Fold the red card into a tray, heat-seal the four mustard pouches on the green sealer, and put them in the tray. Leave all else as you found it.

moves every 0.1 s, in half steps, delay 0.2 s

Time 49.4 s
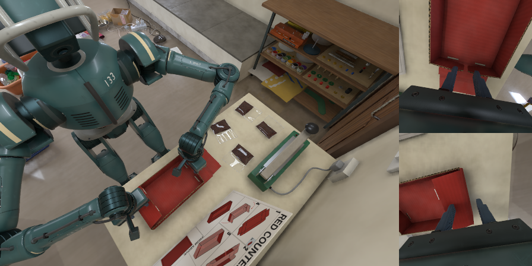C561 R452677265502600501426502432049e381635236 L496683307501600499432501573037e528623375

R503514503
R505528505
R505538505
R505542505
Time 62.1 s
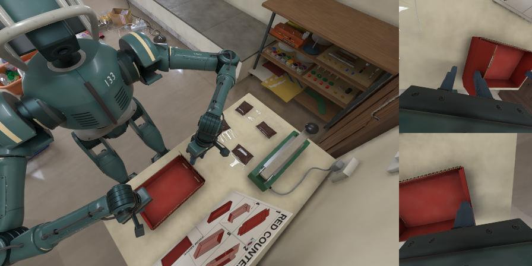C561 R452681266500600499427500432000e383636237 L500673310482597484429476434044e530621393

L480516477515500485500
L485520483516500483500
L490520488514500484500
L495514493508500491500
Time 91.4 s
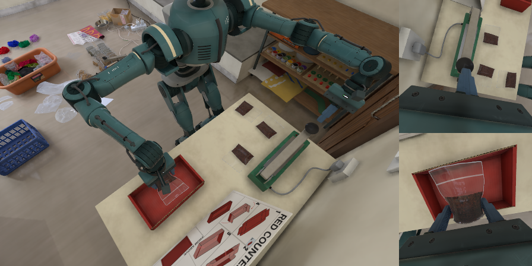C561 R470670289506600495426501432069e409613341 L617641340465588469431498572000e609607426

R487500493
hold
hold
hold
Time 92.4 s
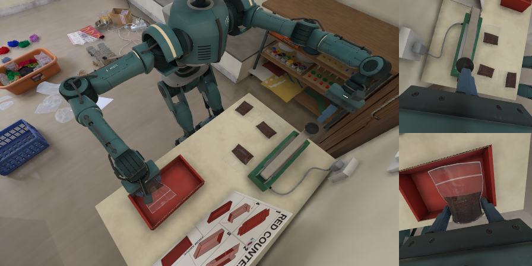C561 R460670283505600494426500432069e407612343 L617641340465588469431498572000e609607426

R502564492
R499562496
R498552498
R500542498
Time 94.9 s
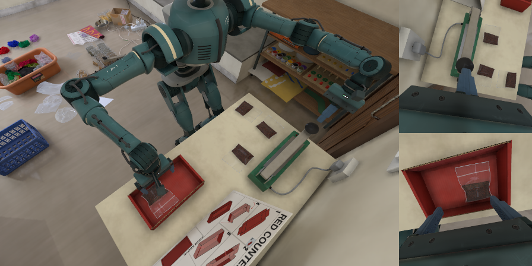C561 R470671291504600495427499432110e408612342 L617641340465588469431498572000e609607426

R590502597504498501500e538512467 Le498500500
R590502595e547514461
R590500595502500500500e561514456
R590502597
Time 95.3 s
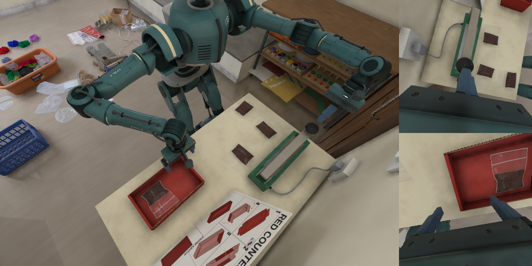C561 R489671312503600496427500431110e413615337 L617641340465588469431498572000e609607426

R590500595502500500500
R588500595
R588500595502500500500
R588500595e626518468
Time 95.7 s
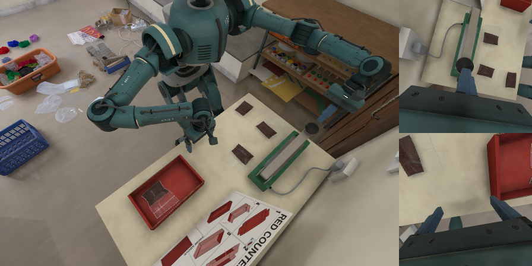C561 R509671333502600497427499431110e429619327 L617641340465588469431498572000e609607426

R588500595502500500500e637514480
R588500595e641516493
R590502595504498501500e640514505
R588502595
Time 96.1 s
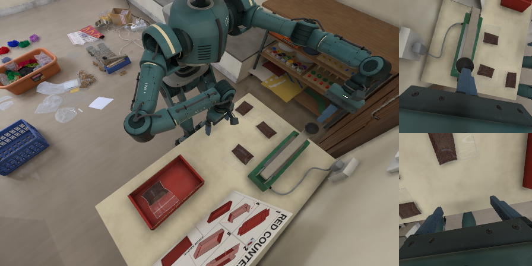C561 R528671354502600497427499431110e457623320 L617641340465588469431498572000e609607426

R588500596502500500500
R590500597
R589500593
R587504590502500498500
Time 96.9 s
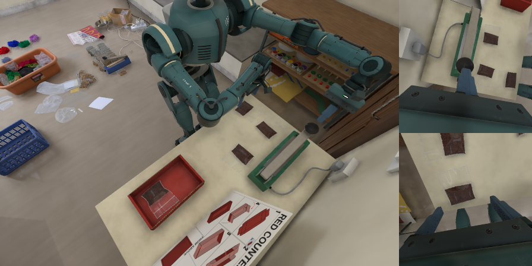C561 R564672394500600499427499431110e512628337 L617641340465588469431498572000e609607426

hold
hold
hold
R500518500
R500538502500496500500
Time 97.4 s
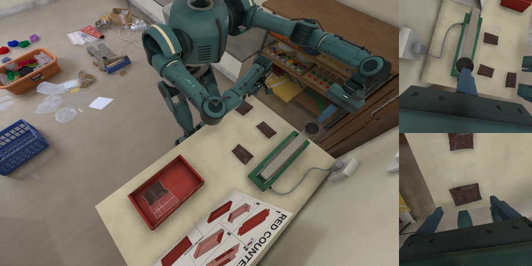C561 R566677396500600500428500431110e515629341 L617641340465588469431498572000e609608425

R500552500500494500500
R500558500500494500500
R500552500
R500542502
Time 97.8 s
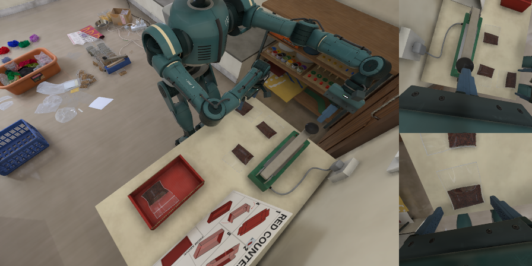C561 R566682396500600500429500429110e514633341 L617641340465588469431498572000e609608426

R500530502
R500522500
R500512500
hold
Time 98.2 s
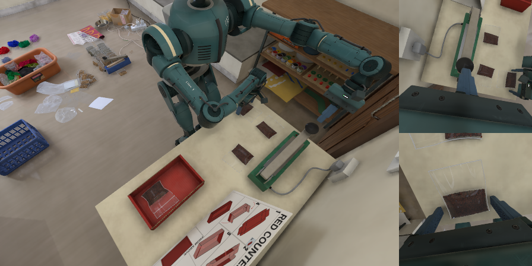C561 R566694396500600500431500428110e513638342 L617641340465588469431498572000e609608426

hold
R500502500500500500488
hold
hold
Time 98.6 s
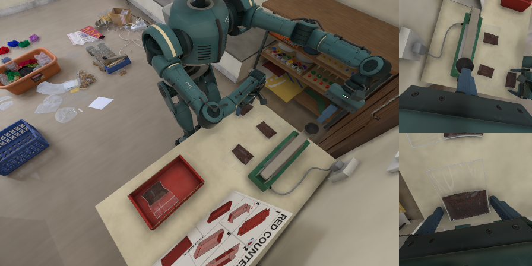C561 R566695396500600500431500428110e513638342 L617641340465588469431498572000e609608425

hold
R498500498500500502489
hold
hold
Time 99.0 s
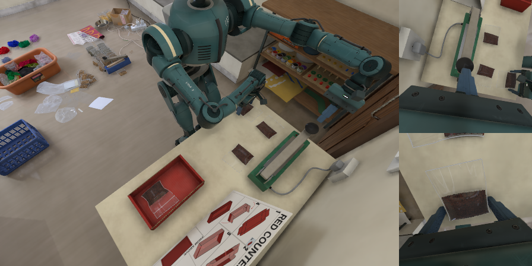C561 R566695396500600500431501428098e513638342 L617641340465588469431498572000e609608426

R500502500498500500500
R500502500498500500490
R500502500500500500490
R500502498500500502496
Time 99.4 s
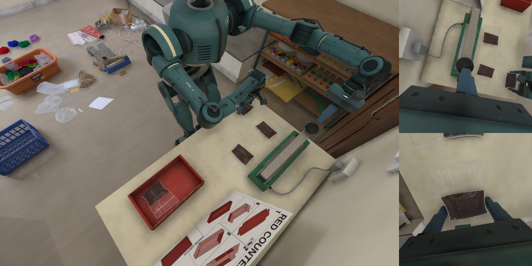C561 R566695396500600500431500428087e513638342 L617641340465588469431498572000e609608426

hold
R500500500
R498494498498500500500
R500486498497500497500
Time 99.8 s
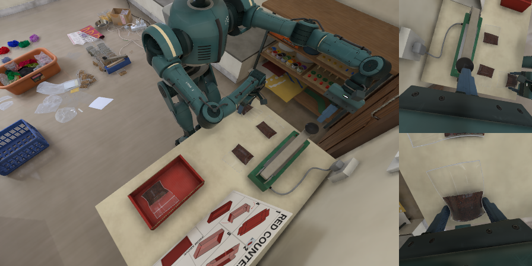C561 R566695396500600500431500428076e513638342 L617641340465588469431498572000e609608426

R502474500493500492500
R502468502491500492500
R500478502495500495500
hold
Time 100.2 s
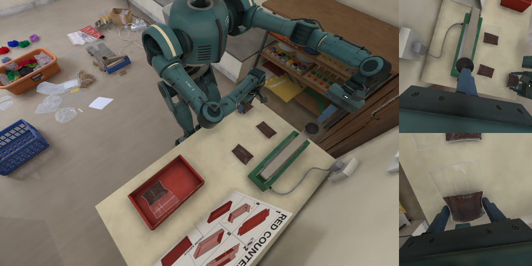C561 R566692396503600497431500428076e513637342 L617641340465588469431498572000e609608425

hold
R500482500497500497500
R501464496493500492500
R506450481490502490500
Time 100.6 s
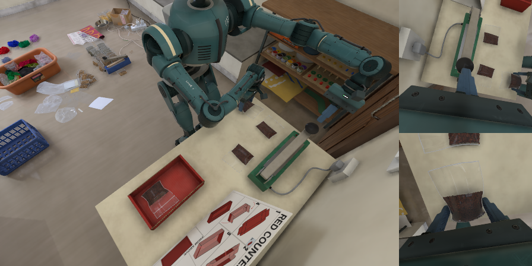C561 R566689396505600495431500428076e514635342 L617641340465588469431498572000e609608425

R513450460490502490500
R520464437493504494500
R526482418
R528492408500504500500
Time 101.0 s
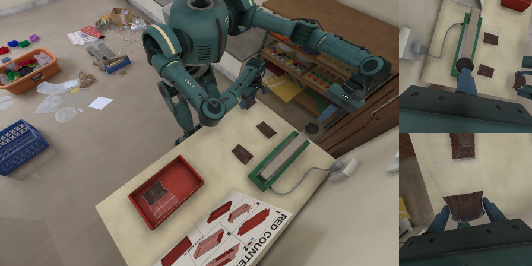C561 R568680392512599489430500428076e513630339 L617641340465588469431498572000e609608426

R530494406500506500500
R529494410500506500500e478484481
R529494410500504500500e481484484
R525496421500504500500e486490489
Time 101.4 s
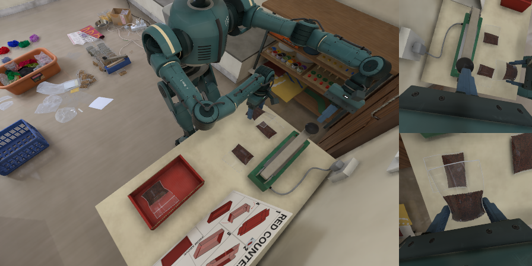C561 R573677375512598487428500430076e507627334 L617641340465588469431498572000e609608426

R520496435e490490492
R512496462500502498500e497498497
Re498502500
hold
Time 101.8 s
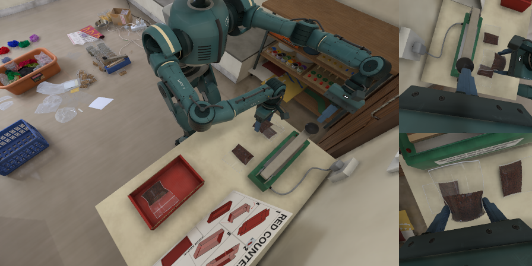C561 R579676356511599488426500433076e504624331 L617641340465588469431498572000e609608426

R500500502498500500500
hold
R500500498
R508502490502500502500
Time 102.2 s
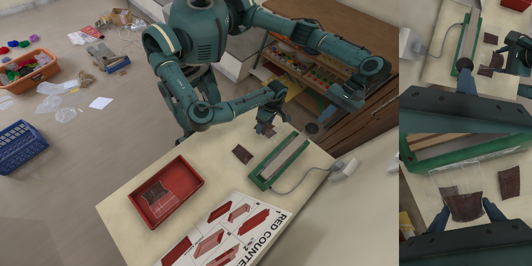C561 R580676354512598487426500433076e504624331 L617641340465588469431498572000e609607426

R517502479503500503500 L498500500
R525502471505500503500 L493502494
R528504463505500505500 L488506487
R531504460505498505500 L481508482
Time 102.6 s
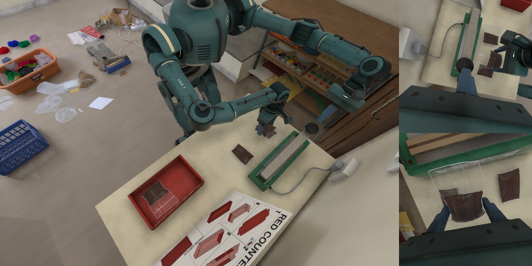C561 R582676352511599488426500433076e505624332 L617641340465588469431498572000e609607426

R529504459503498503500 L476508478
R525502458 L478508481
R519502459500500500500 L483506484
R513504466 L491504492
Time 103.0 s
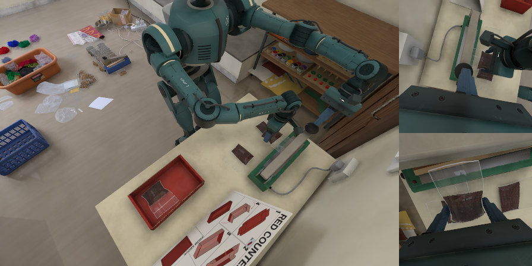C561 R587677345507599492426500433076e509624335 L614642337465588469431498572000e607608423

R509506475
R504504489
R501500496
hold
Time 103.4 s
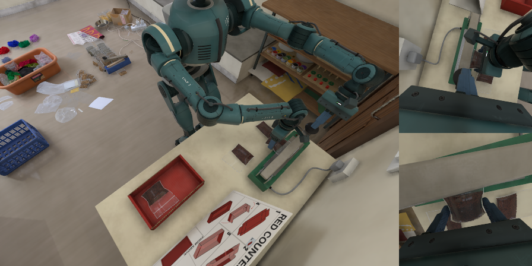C561 R591678336507599492426500433076e512624337 L611643334465588469431498572000e606608421

hold
L503514503
L507530506
L510542510
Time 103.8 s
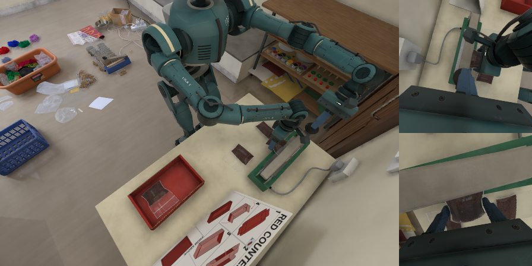C561 R591678336507599492426500433076e512624337 L611643334465588469431498572000e606608421

L514550511
L514558511
L512556511
L509548508
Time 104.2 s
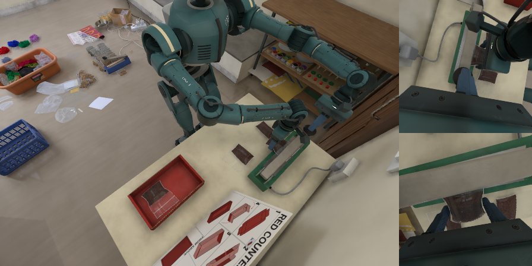C561 R591678336507599492426500433076e512624337 L613652336465588468431499573000e608613424

L505540505
L503536503
L502538502
L502538502
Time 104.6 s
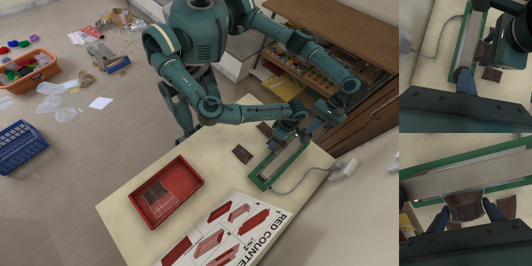C561 R591678336507599492426500433076e512624337 L615659337465588468431499572000e610618426

L502538502
hold
hold
hold
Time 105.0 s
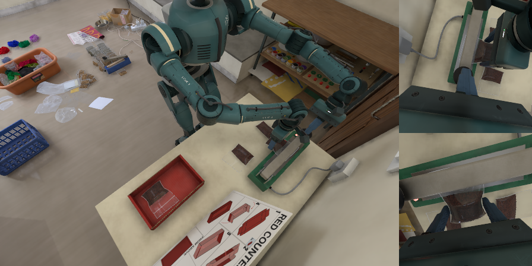C561 R591677336507599492426500433076e512624337 L615659338465587467431500573000e610619426

hold
hold
hold
hold
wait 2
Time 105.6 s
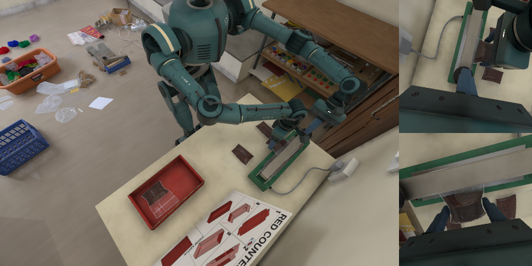C561 R591677336507599492426500433076e512624337 L615659338465587467431500573000e610619426

hold
hold
hold
hold
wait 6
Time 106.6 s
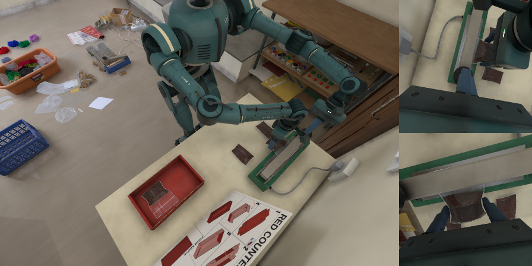C561 R591677336507599492426500433076e512624337 L615659338465587467431500573000e610619426

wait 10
R503504497500500500494 L500514500
L498488498
L493464494e496468491
L488446489e492462488
L486446489
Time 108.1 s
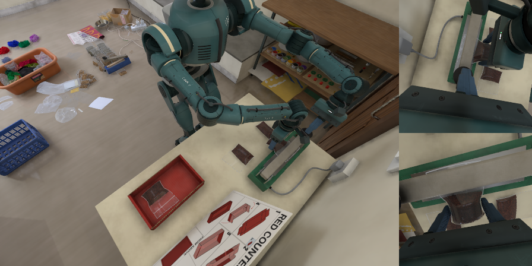C561 R591678336507599492426500433070e512624337 L615658337465588468431498573000e609618425

R498500502 L488452489
R487498512e490492490 L498462498
R477496524 L510472508
R466492536 L519480516
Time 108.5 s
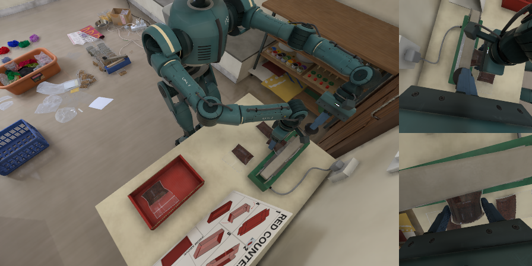C561 R591678336507599492426500433070e511624336 L611645335465588468431499573000e607610422

R454490541 L522488521
R440486534 L519494518
R428484519 L516498514
R417480497
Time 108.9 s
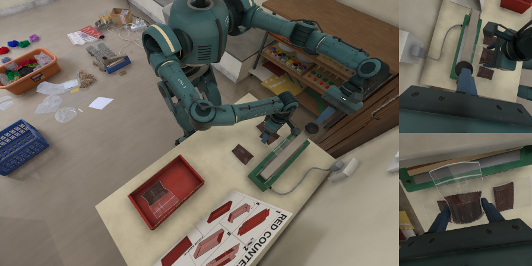C561 R582676344508599491426500433070e505624332 L616641339465588469431498572000e608608424

R408480478502500502500 L502500502
R405482465e411490467
R402486459e402488471
R397490454e392492477
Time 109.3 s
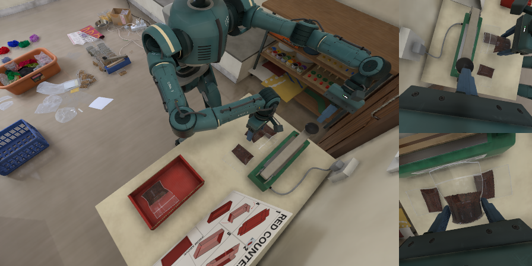C561 R564672342507599492426500433070e490623324 L617641340465588469431498573000e609608425

R396496449502498502500e391492485
R395500445
R395500445502500502500
R397500447
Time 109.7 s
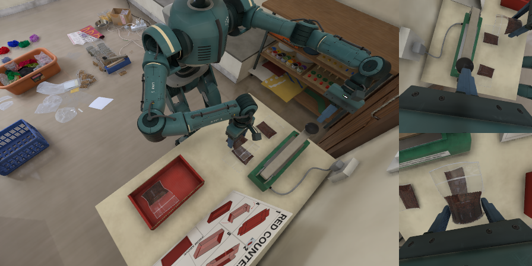C561 R545670333507599492427500432070e467621319 L617641340465588469431498572000e609608425

R395502447502500502500
R395500445502498502500
R397500445
R397500447502500502500e408478540
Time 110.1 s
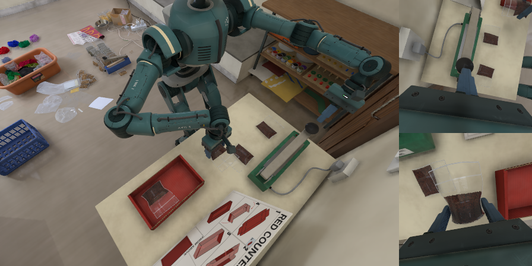C561 R522670321506600493427500432070e443620322 L617641340465588469431498572000e609608425

R397500445502500502500
R399500446
R400502450502500500500
R414500455502500500500
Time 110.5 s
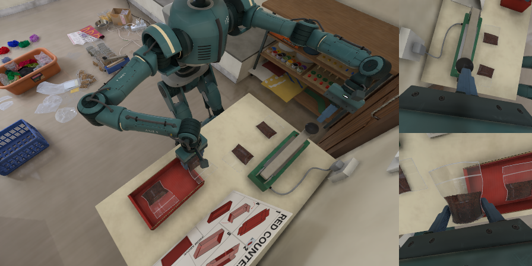C561 R496670308505600494427500431070e423616330 L617641340465588469431498572000e609608425

R430500465
R461500479
hold
R500500500
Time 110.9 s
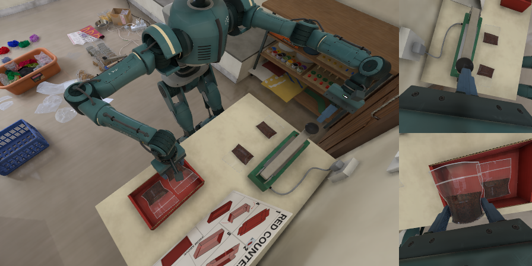C561 R480670299505600495427501431070e411614339 L617641340465588469431498572000e609608426

hold
R500500500
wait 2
R500520500
R500542500
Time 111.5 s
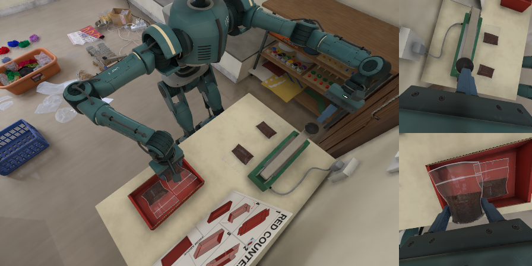C561 R479670299505600495427500431070e411613340 L617641340465588469431498572000e609608426

R498558498
R498564498
R500562500
R500554502
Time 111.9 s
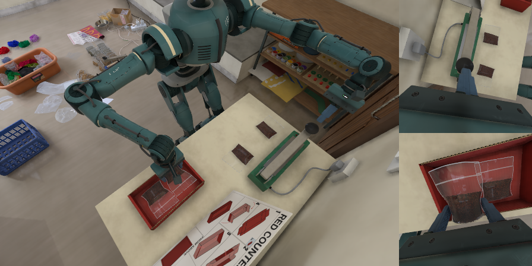C561 R479678298505600495427500431070e411614339 L617641340465588469431498572000e609608426

R500540500
R500528500500500500526
R500514500
hold
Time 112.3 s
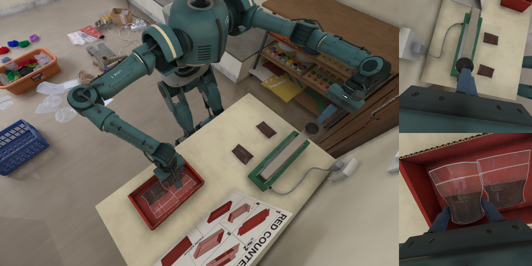C561 R479689298505600495427500431070e413616338 L617641340465588469431498572000e609608426

R500500500
hold
hold
hold
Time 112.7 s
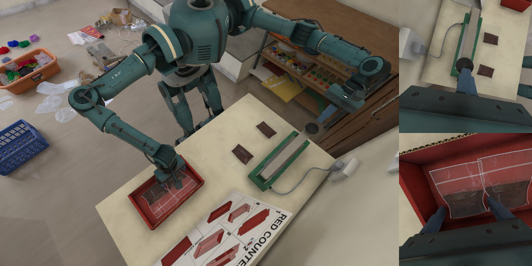C561 R479692298505600495427501431096e413616338 L617641340465588469431498572000e609608426

hold
R500470500
R502440500
R506416501500502500500
R515412505500508500513
R551434519502532500500
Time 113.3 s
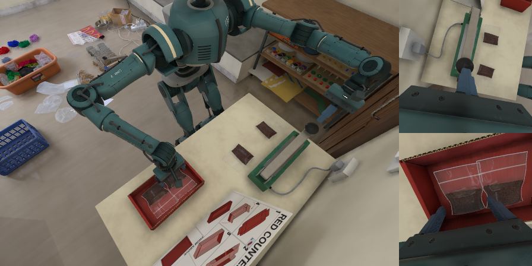C561 R479685298505600495427501431096e412615338 L617641340465588469431498572000e609608426

R589466533502554500500
R610490542502564500500e577514445
R614498543504568501500e589512445
R614500543504570501500
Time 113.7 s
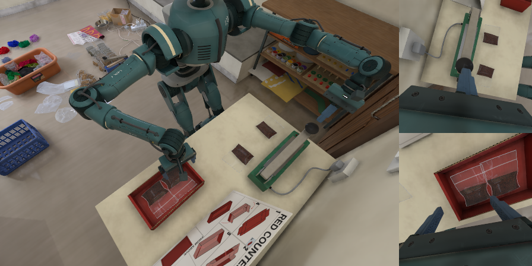C561 R486672301505600495417501444109e417616334 L617641340465588469431498572000e609608426

R611502544502570500500
R613502545502570500500
R612502542502570498500
R614500543502570498500
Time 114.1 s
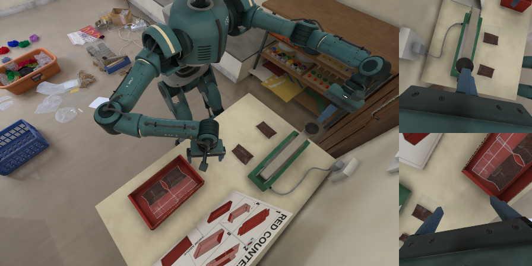C561 R514671312501600496400501498109e438619323 L617641340465588469431498572000e609608425

R614500543502570498500e616504492
R612504542502570498500
R604510541502564498500
R573526530502546498500
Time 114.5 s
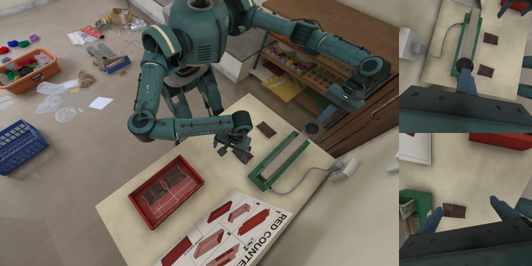C561 R539671321500600498413501549109e463622319 L617641340465588469431498572000e609608425

R538538514500526498500
R512528503
R502510500
hold
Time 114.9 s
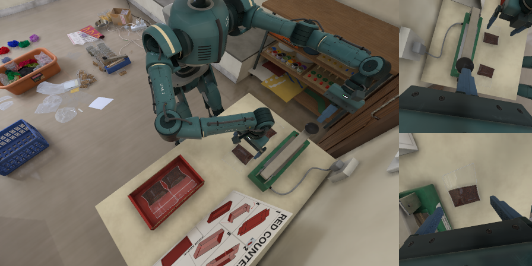C561 R555676328500600500435500576109e480625321 L617641340465588469431498572000e609608425

R500500500500500500500
hold
R500504500
R500518500500496500500
R502536500500492500500
